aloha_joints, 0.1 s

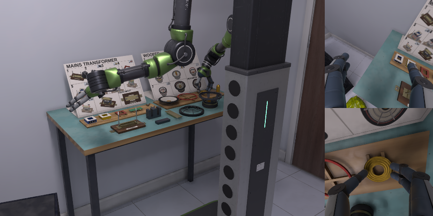R joints 17 26 34 41 -74 62, 545 -291 36, 0 0 -100, -10 -100 0, 49, tips 0 -34 145, 12 33 146, -12 33 146. L joints 78 -3 85 65 -98 19, 347 559 192, 74 27 -61, 41 -91 10, 126, tips 0 75 145, 12 -74 147, -12 -74 147. Torso joints 841. Base. Camera -975 1011 659, 78 -51 -35, -55 -84 -1
[1.370, -0.060, 1.492, 1.126, -1.715, 0.324, 1.00, 0.000, 0.075, 0.145, 0.012, -0.074, 0.147, -0.012, -0.074, 0.147, 0.301, 0.458, 0.590, 0.715, -1.296, 1.077, 0.39, 0.000, -0.034, 0.145, 0.012, 0.033, 0.146, -0.012, 0.033, 0.146, 0.841, 0.000, 0.000, 0.000]

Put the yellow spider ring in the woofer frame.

[1.372, -0.060, 1.492, 1.126, -1.718, 0.323, 1.00, 0.000, 0.075, 0.145, 0.012, -0.074, 0.147, -0.012, -0.074, 0.147, 0.294, 0.305, 0.933, 0.690, -1.436, 1.206, 0.27, 0.000, -0.030, 0.145, 0.012, 0.031, 0.147, -0.012, 0.031, 0.147, 0.841, 0.000, 0.000, 0.000]
